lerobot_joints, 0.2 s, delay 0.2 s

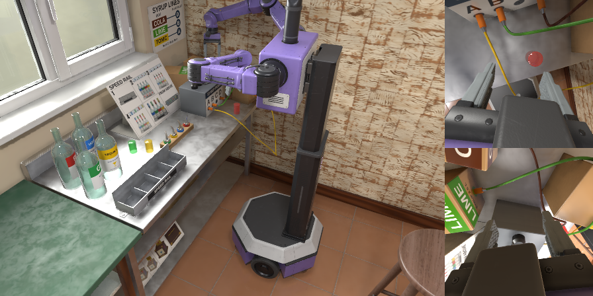R joints 127 42 31 71 111 87 -129, 581 -373 1023, -4 13 -99, -94 -34 0, 68. L joints 89 1 81 108 -85 -92 107, 348 -136 943, 27 -17 -95, -51 -86 1, 69. Torso joints 789. Base. Camera -244 1373 1737, 33 -74 -59, -92 -40 -1
{"right_j1.pos": 126.6, "right_j2.pos": 41.5, "right_j3.pos": 30.5, "right_j4.pos": 71.0, "right_j5.pos": 110.9, "right_j6.pos": 86.7, "right_j7.pos": -129.2, "right_grip.pos": 73, "left_j1.pos": 88.6, "left_j2.pos": 1.5, "left_j3.pos": 80.5, "left_j4.pos": 108.0, "left_j5.pos": -85.4, "left_j6.pos": -91.9, "left_j7.pos": 107.0, "left_grip.pos": 74, "t1.pos": 789.0, "forward.pos": 0.0, "left.pos": 0.0, "turn_left.pos": 0.0}

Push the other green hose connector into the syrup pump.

{"right_j1.pos": 126.7, "right_j2.pos": 41.5, "right_j3.pos": 30.5, "right_j4.pos": 71.0, "right_j5.pos": 110.8, "right_j6.pos": 86.7, "right_j7.pos": -129.2, "right_grip.pos": 73, "left_j1.pos": 91.1, "left_j2.pos": 4.2, "left_j3.pos": 82.3, "left_j4.pos": 111.2, "left_j5.pos": -81.0, "left_j6.pos": -94.6, "left_j7.pos": 108.4, "left_grip.pos": 74, "t1.pos": 788.5, "forward.pos": 0.2, "left.pos": 0.0, "turn_left.pos": 0.0}
